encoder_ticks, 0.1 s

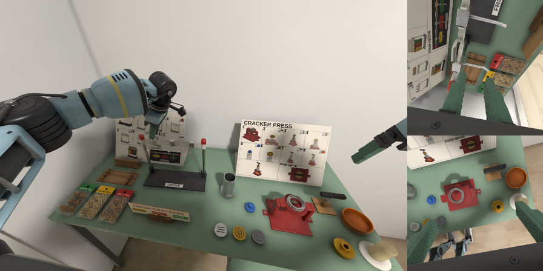R joints 94 66 -51 115 -93 108 -135, 431 -363 393, 30 -1 -95, 0 -100 1, 110. L joints 111 31 -94 72 -99 105 -49, 569 293 295, -1 34 -94, -100 -5 -1, 26. Torso joints 496. Base. Camera 128 14 636, 80 13 -59, 17 -99 0
3122,2804,1468,3362,986,3278,513,110,3307,2406,974,2871,927,3244,1496,26,496,0,0,2048

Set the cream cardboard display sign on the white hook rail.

3119,2803,1465,3360,984,3276,512,110,3334,2439,943,3018,1007,3213,1612,26,498,0,0,2048
